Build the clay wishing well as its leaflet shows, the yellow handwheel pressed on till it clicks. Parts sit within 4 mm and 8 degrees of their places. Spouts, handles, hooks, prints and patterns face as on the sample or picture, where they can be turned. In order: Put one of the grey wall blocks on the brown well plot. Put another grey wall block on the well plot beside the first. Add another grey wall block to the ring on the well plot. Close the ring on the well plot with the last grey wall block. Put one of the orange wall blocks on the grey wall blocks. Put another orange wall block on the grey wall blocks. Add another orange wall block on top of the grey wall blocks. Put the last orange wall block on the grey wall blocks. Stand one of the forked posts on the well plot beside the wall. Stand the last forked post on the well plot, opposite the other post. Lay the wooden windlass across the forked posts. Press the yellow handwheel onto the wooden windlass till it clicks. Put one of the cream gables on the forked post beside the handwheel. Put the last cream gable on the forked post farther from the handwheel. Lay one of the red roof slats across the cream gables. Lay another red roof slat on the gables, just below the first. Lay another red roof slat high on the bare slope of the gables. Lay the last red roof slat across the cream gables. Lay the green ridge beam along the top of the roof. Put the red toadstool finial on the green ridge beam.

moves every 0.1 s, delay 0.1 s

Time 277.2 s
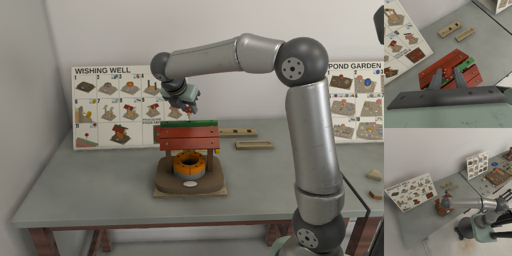C530 R498612475529580552587500451029e552548391

hold
R499502499501501499500
R498503499502501498500
R498504499503500499500
R500505500502500500500
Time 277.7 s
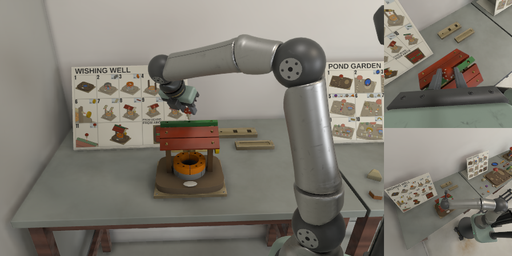C530 R498613475531579554587500450029e551548392

R500505500
R499506500500500499500
R500506500
R500507500
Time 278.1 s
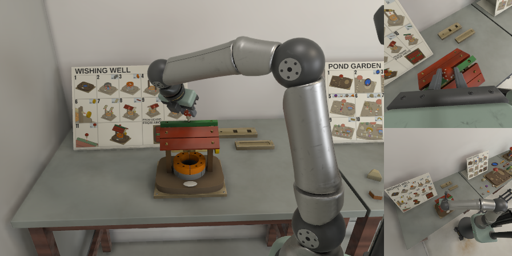C530 R497615475531577555587500450029e551548392

R500500500
R500500500499500500500
hold
hold
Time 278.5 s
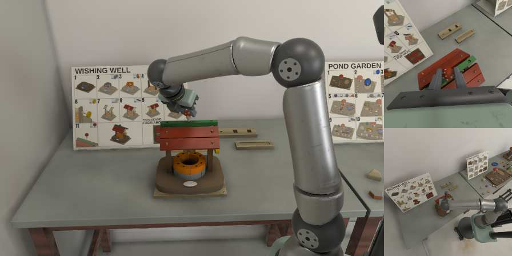C530 R498615475531578555587500450029e551548392

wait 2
R500501499
R500502500
R500503500
R500504500
hold
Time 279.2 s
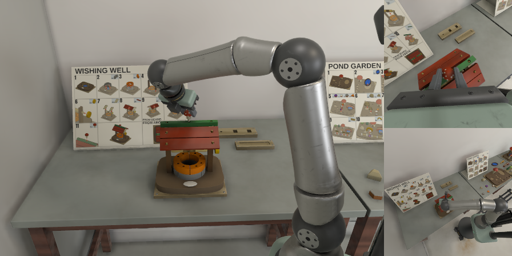C530 R498615475531577555587500450029e551548391

R500503500
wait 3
R500504500
R499503500
R499503501
R500504502
hold
